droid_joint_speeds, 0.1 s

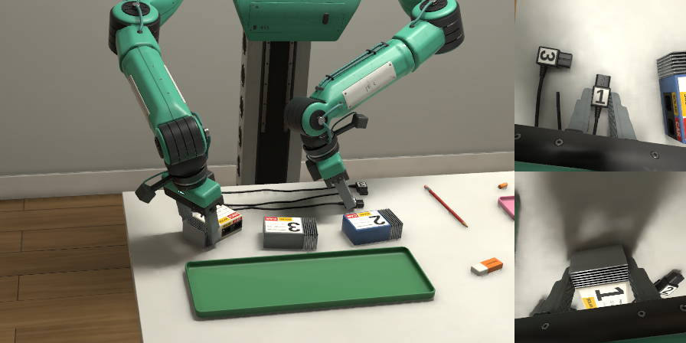R joints 80 24 -95 39 -75 85 -116, 761 -278 24, -17 20 -96, -77 -63 1, 60. L joints 85 0 -110 64 81 -95 153, 651 32 18, 1 48 -88, 100 -4 -1, 21. Torso joints 571. Camera 2137 -403 865, -88 14 -46, 13 99 5

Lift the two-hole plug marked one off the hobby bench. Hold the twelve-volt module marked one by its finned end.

[0.12, 0.08, 0.02, 0.17, 0.00, 0.10, 0.11, 0.55, 0.12, 0.13, 0.07, 0.18, 0.03, -0.09, 0.00, 0.99, 0.000]
